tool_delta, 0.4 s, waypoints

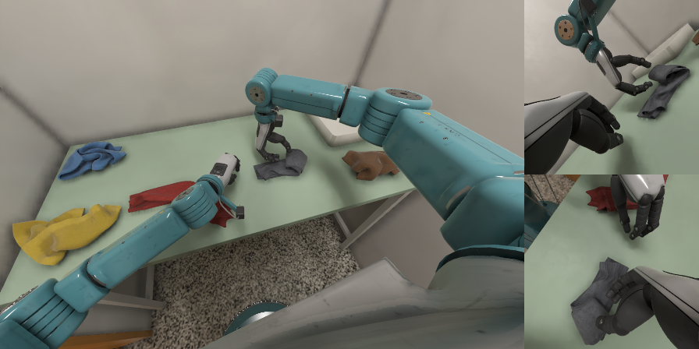R 65 440 429, 70 71 0, -71 70 0, 36, tips 15 21 124, 21 72 125, 4 72 125. L -85 456 364, 9 87 49, -16 50 -85, 8, tips 15 -35 124, 21 -58 125, 4 -58 125. Base. Head -22 52. Camera 1304, 0 79 61, 100 0 0

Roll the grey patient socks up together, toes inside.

R500498527499500500501t500500500i500499500m500500499 L502500500500500500499t500500500i500500500m500500499 B501500500 E501500
